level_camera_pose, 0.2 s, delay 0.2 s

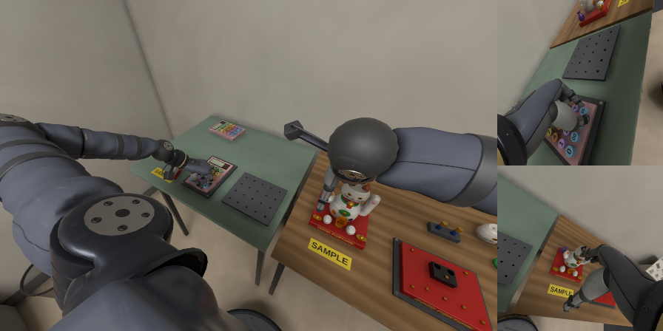R 195 329 258, 0 100 0, 67 0 74, 96, tips 15 -12 123, 21 106 124, 4 106 125, -13 107 122, -28 104 102. L -178 564 475, 3 100 1, -97 3 -24, 8, tips 16 -30 125, 16 -60 126, 7 -45 63, -10 -43 56, -22 -42 51. Base. Camera 600, 0 69 72, 100 0 0
R549582314500600500567500574096t500500500i500500500m500500500r500500500l500500500 L455641369503600501403503476008t500500500i500500500m500500500r500500500l500500500 B500500500

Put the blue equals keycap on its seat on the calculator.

L455638369503600501403504475016t500505500i500493500m500500504r500502503l500502504
